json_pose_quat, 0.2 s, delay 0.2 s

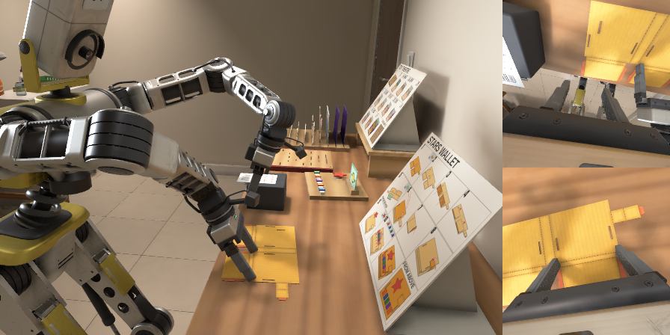R 477 -24 15, 51 8 -86, 16 -99 0, 103. L 441 157 109, -31 -2 -95, 6 -100 0, 60. Base. Camera 635 -805 505, -19 93 -32, 98 20 1
{"right": {"position": [0.477, -0.024, 0.015], "rotation": [0.021, -0.961, -0.076, -0.265], "gripper": 0.103}, "left": {"position": [0.441, 0.157, 0.109], "rotation": [0.004, 0.987, 0.031, -0.155], "gripper": 0.060}, "base": [0.000, 0.000, 0.000]}

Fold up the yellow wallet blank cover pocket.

{"right": {"position": [0.414, -0.045, 0.013], "rotation": [0.008, -0.965, -0.030, -0.259], "gripper": 0.110}}
